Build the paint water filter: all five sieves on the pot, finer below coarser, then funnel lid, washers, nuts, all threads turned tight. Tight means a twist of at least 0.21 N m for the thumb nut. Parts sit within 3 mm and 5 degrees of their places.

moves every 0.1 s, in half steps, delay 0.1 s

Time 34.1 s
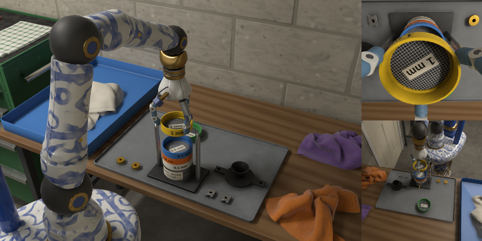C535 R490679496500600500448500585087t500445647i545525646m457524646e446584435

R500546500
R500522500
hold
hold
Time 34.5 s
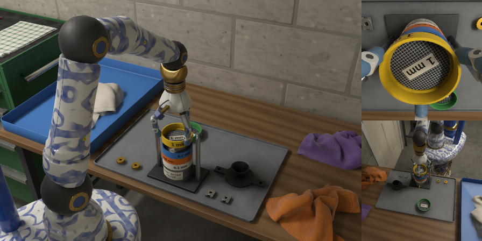C535 R490687496500600499448501585087t500445647i545525646m457524646e449585438

hold
R499512502
R498522504503500499500
R498524504
R498520499
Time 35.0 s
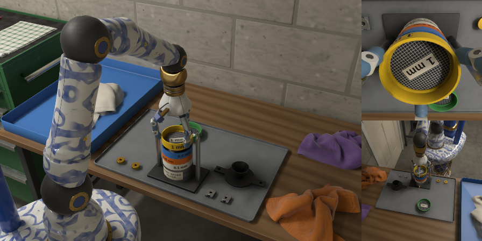C535 R490690497500600500448500585087t500445647i545525646m457524646e450586439

R500514500
R500506500t500508500i487494499m512495499
R500502500t500503500i496498500m504498500
R500502500t500499500i501500500m499500500
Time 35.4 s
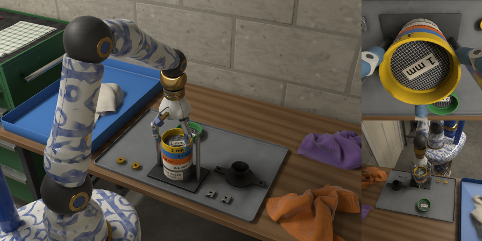C535 R489693497500600500448500585088t500445647i545525646m456524647e451586440

Rt500498500i501500500m499500500
Rt500498500i501501500m499501500
Rt500498500i502501500m498501500
Rt500495500i506504500m494504500
Rt500493500i508505500m491506500
R500496500t500496500
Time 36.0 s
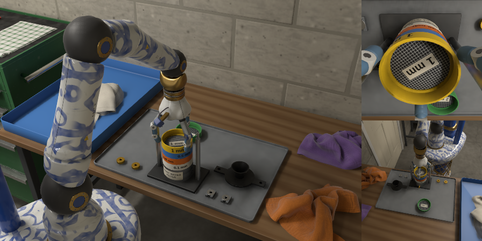C535 R489693497500600500448500585096t500441647i548527647m453526647e451586440

R500478500i503503500
R500454500500498500500m498502500
R499428497500494500500
R500414500499490502500
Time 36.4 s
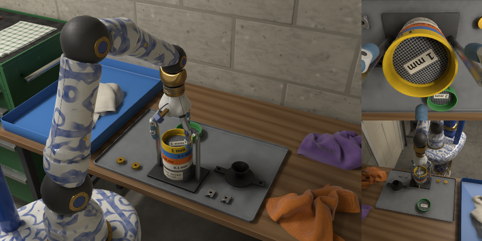C535 R490688497501600501448500585109t500437647i554531647m446531647e449585438

R500416509499486502500
R503430524498484499500
R509462550498482499500
R514492574499482502500
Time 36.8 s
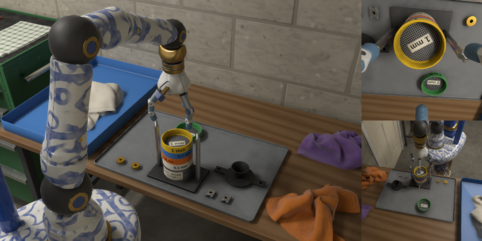C535 R490671499501600500440500580109t500437647i554531647m445531647e446584435

R518512592499480502500
R518520599500478500500
R518524599501478498500
R517530598503478499500
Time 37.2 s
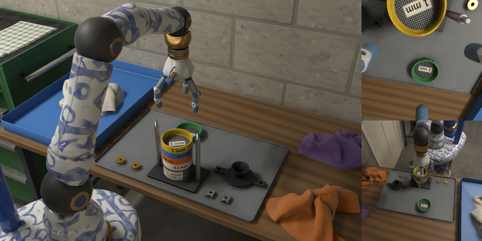C535 R493672517500600499429501570109t500437647i554531647m445531647e456590448

R516544596502476501500
R515560584500476500500
R514576574501476498500
R511586559503478499500
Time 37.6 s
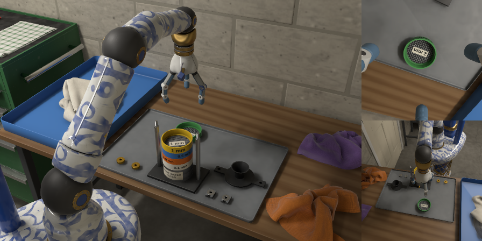C535 R497681537499600498418500557109t500437647i554531647m445531647e465603464

R509596542503478499500
R506602526503480499500
R501594514503484499500
R500582504501490498500
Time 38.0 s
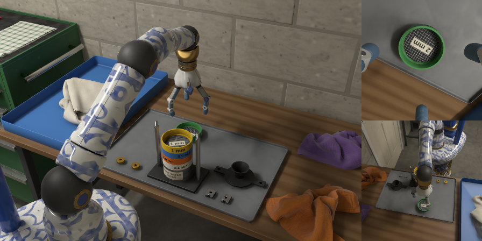C535 R499700546499600499410500543109t500437647i554531647m445531647e470616474

R500562500501494498500
R500540500
R500520500
hold
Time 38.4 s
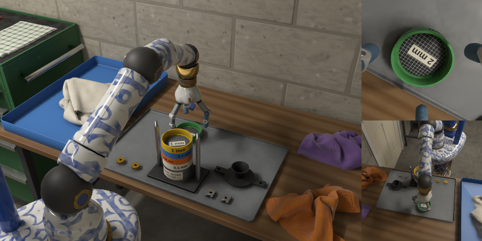C535 R499714547500600499408500538109t500437647i554531647m445531647e472621477

hold
R500502500
R500514500
R498528499
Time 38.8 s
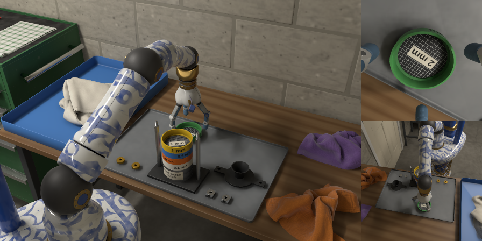C535 R499716547500600499408500538109t500437647i554531647m445531647e472621477

R498532499
R498528499t500504500i498499500m502499500
R500520500t500509500i493496500m507496500
R500512500t500512500i490494500m510494500
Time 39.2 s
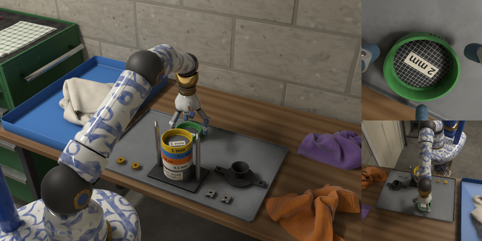C535 R498722547500600499408500538107t500439647i553531647m446531647e473624478

R500506500i491495500m510495500
Rt500505500i496497500m504498500
Rt500493500i499499500
Rt500499500i492495499m507496499
R501496498t500506500i485491499m514492499
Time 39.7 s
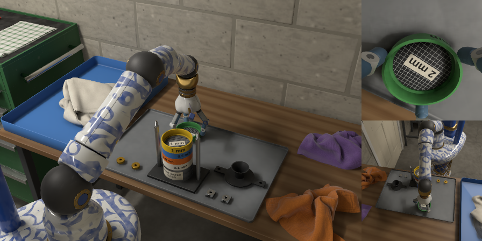C535 R499723547500600499408500538091t500446647i547527647m454526647e473624479

R501480498t500512499i481489497m518490497
R499458497500502500500i483491498
R498430492500508500500
R498406487500514500500m516492498
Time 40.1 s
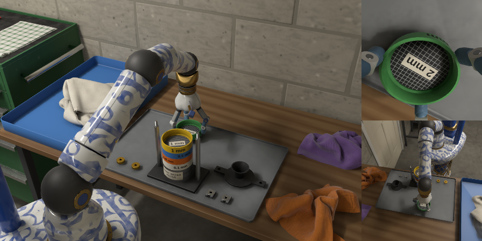C535 R499719547500600499408500539087t500445647i544525646m457524646e472622478

R496394475500520500500
R493394462500522500500
R490398444499524502500
R489408432499526502500
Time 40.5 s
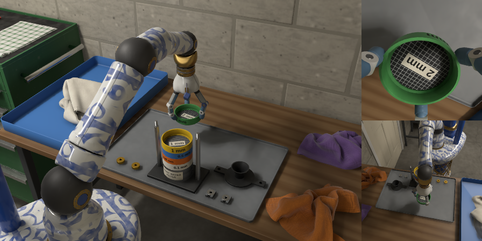C535 R498698542501600500414500551087t500445647i544525646m457524646e468610470

R488420423499526502500
R487428413499526502500
R484436404497526501500
R484444400497528501500
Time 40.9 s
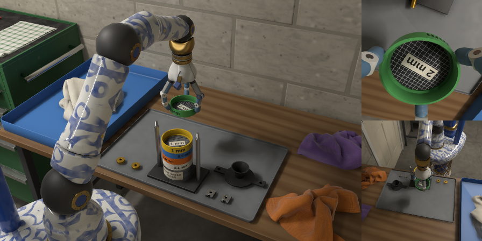C535 R495680526500600500425500566087t500445647i544525646m457524646e461595455

R484448400497526501500
R484452404499524502500
R485474419499520502500
R491502438497516501500
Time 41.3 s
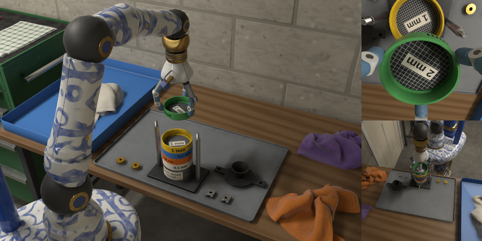C535 R491669505500600500439500579087t500445647i544525646m457524646e449585439

R497536464497512501500
R500562484497510501500
R500562496
R500546500500504500500
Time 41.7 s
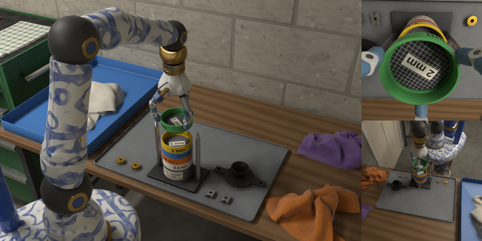C535 R490675496500600499447500585087t500445647i544525646m457524646e446584434

R498524499
hold
R501500498
hold
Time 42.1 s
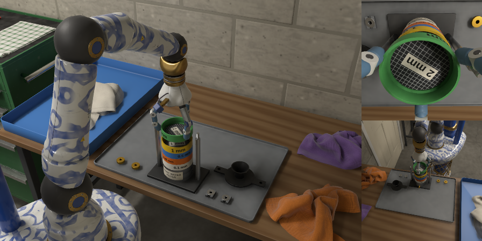C535 R490682496500600500448500586087t500445647i544525646m457524646e448584436

hold
hold
R498510504
R496522507
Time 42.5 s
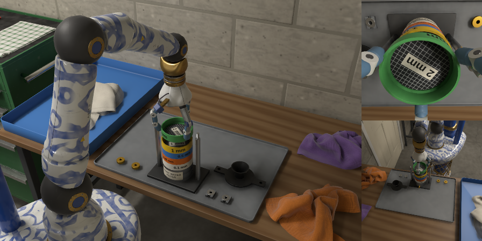C535 R490682496500600500448500586087t500445647i544525646m457524646e448584436

R495524504
R499520502
R500512500
R500508500t500508500i487493499m512494499
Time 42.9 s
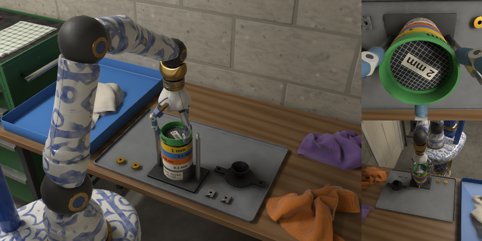C535 R489686497500600499448500586087t500445647i544525646m457524646e449585438

R500504500t500503500i496498500m504498500
Rt500499500i501500500m499500500
Rt500499500i501501500m499501500
R500500500t500498500i501501500m499501500
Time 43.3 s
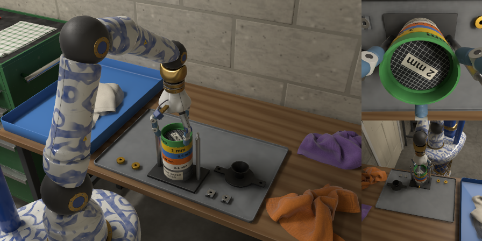C535 R489687497500600500448500586090t500444647i546525646m455525647e450585438

Rt500498500i502501500m498501500
Rt500495500i506504500m494504500
Rt500493500i508505500m491506500
R501496498t500495500
R499478497t500498500
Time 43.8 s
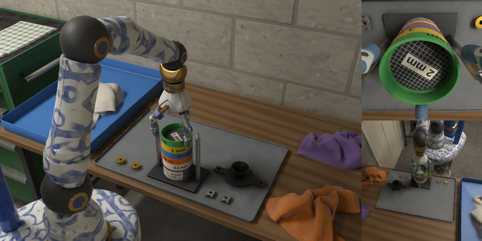C535 R489687497500600500448500586105t500437647i552530647m448530647e450585438

R501456498t500509500i496498500m503498500
R507434499t500515500i490495500m509495500
R520428497i489494500m510494500
R545442493i489494500m510494500
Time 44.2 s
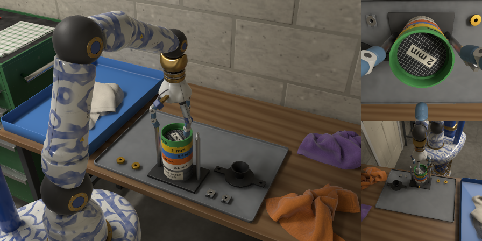C535 R491677497500600500448500586093t500448647i548527647m452528647e447584436

R571462491i495497500m510495500
R591480488t500502500i496498500m504498500
R601490487500502500500t500504500i496498500m504498500
R604498486t500505500
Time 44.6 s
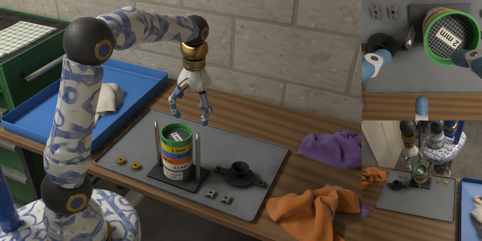C535 R506670495499600500448500586077t500452647i540523647m461523647e452585436

R604508486t500501500i498499500
R598528488t500505499i493496499m508495499
R588548489501502498500t500501500i499500500m501500500
R568570492t500501500
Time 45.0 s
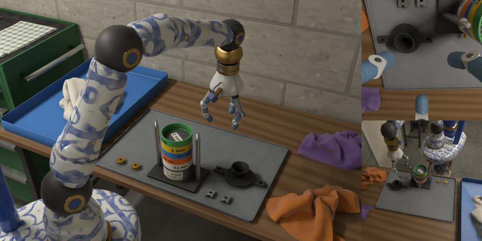C535 R527673492499600499449500586066t500457646i535520646m465520646e465592441

R550588493501502498500m497502500
R530600496
R514600499499502497500i501500500e526528523
R504594500
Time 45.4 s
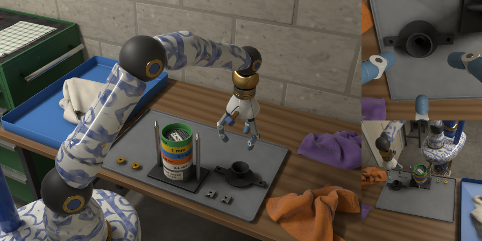C535 R537692490499600500450500587069t500457646i537522647m463522647e476599445

R501582503
R500560500
R498540499
R498518499
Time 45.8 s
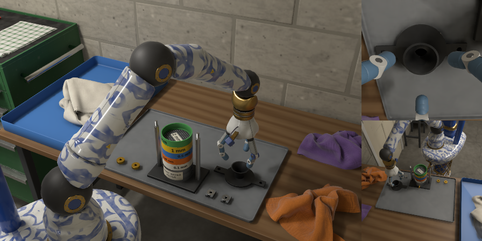C535 R537708490500600499451500587070t500457646i537521647m463522647e480604449

R500504500
hold
hold
R502516501500496500500
R502530501500492500500
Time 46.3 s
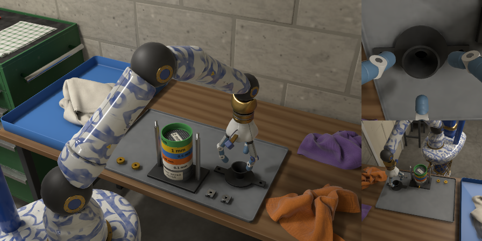C535 R537710490500600499451501587070t500457646i537521647m463522647e481605449

R503532499
R500528500t500503500i498499500m502498500
R500520500t500508500i493496500m507496500
R500514500t500512500i490494500m510494500
